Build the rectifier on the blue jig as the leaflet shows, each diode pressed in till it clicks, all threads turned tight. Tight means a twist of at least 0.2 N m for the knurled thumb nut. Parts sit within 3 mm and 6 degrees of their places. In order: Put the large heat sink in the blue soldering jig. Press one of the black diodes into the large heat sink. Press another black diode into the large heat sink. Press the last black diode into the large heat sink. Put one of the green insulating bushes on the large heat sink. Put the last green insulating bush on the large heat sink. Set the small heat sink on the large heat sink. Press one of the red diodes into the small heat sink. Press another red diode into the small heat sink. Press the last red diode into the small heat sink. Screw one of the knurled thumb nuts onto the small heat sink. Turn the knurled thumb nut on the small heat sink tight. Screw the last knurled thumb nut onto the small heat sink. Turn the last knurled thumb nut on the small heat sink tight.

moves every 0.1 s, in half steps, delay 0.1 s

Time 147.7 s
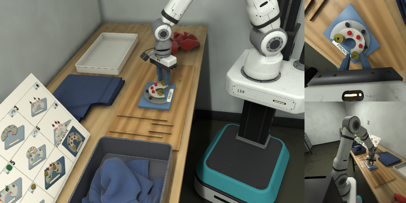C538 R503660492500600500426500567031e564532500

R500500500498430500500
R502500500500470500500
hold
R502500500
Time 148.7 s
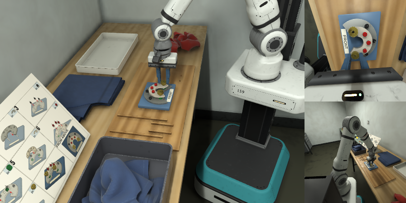C538 R503660492500600500403500523025e564532500

R502500500500612500500
R500500500500614500500
R500500502500614500500
R500500502502612502500
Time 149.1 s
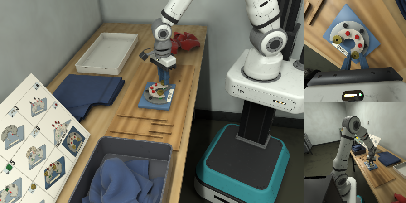C538 R503660492500600500448500586025e564532500

R498500502502612502500
R498500504502614500500
R498500504502614500500
R498500504502614500500
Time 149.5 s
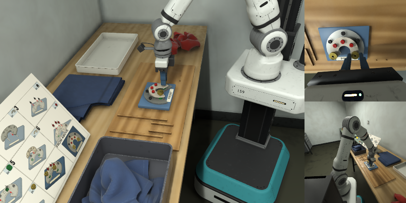C538 R503660491500600500527500596025e564532500

R499498506502614502500
R499498506504614502500
R501498506504612500500
R501498508502610500500
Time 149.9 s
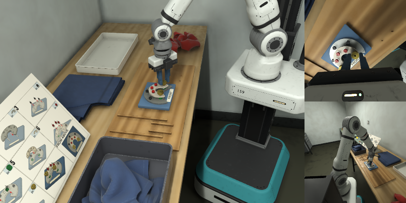C538 R503660491500600500589500546025e564532500

R501498508502592500500
R503498506502568500500
R502498504502538498500
hold
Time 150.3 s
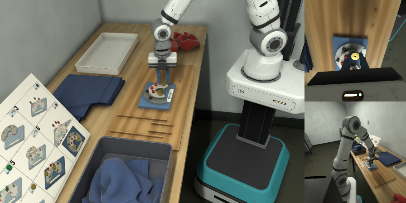C538 R502660491500600500599500490024e564532500

hold
hold
R502498504500520500500
R502498502502540500500
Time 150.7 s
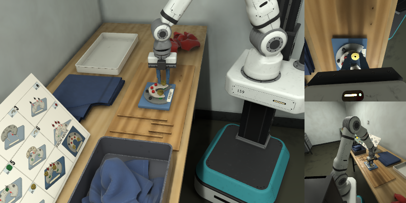C538 R502660491500600500599500486024e564532500

R502498502502550500500
R502498502500546500500
R502498502500530500500
R502498502500514500500
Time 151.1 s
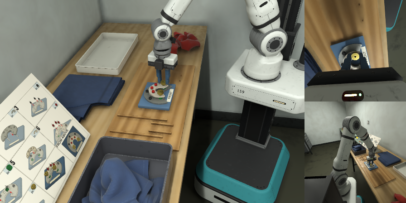C538 R503660492500600500590500456024e564532500

hold
hold
R502498502500502498510
R502498502500502498507
hold
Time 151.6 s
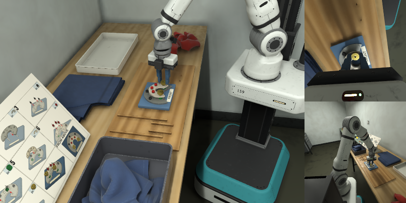C538 R503660492500600500589500454024e564532500

hold
R498486498500498500500
R500460498500492500500
R502442498500468500540
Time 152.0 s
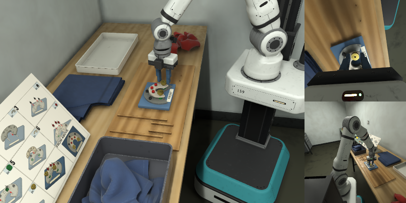C538 R503659492501600500589499454031e565532500

R506442495500434500540
R507450491500408500540
R513454487500398500540
R516458480500398500500
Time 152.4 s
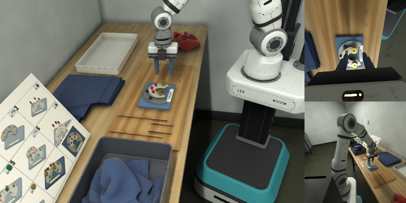C538 R504648491500600500600500493049e573528501

R520462476500398498500
R523468473500398498500
R525470471500398498500
R525472471500402500500
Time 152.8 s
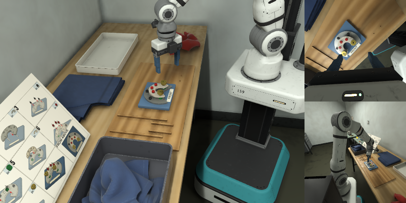C538 R508640486500600501578500562080e581526501

R523474473500408498500
R518480480500432498500
R509492491500466498500
R502498498
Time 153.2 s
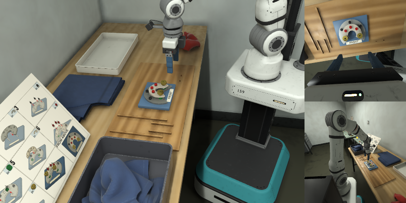C538 R513634481500600501526499597080e587524500

hold
hold
hold
hold
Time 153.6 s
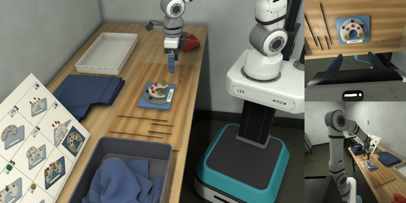C538 R513634480500600501522499598080e587524500

hold
hold
hold
hold
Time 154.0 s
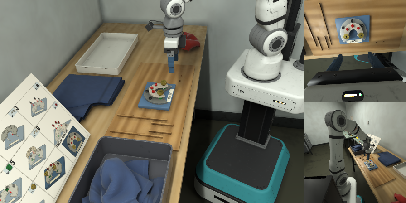C538 R513634480500600501522499598080e587524500

hold
hold
hold
hold
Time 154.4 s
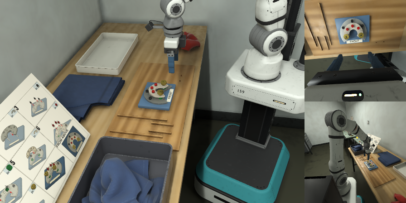C538 R513634480500600501522499598080e587524500

done
